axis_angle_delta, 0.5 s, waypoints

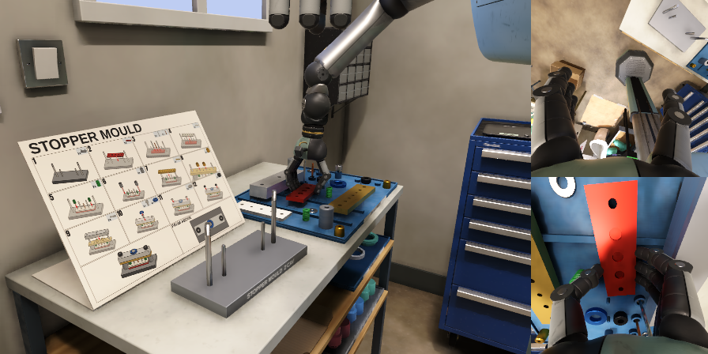R 406 -457 33, 7 7 -100, 96 -27 5, 44, tips 0 -32 144, 23 30 147, 0 30 147, -23 30 146. L 373 239 446, 0 0 -100, 0 -100 0, 126, tips 0 76 145, 23 -74 147, 0 -74 147, -23 -74 147. Base. Camera 355 640 418, 15 -94 -31, -99 -15 1

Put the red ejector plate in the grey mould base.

right position: 0.6 2.8 5.7; rotation: -0.06 -0.02 1.00 10.7; gripper: 3.0; thumb: 0.0 2.2 -0.6; index: 0.0 -1.2 -0.3; middle: 0.0 -1.3 -0.3; ring: 0.0 -1.3 -0.3
left position: -0.1 0.0 0.0; rotation: -0.15 -0.99 -0.02 0.1
base: 0.0 0.0 0.0
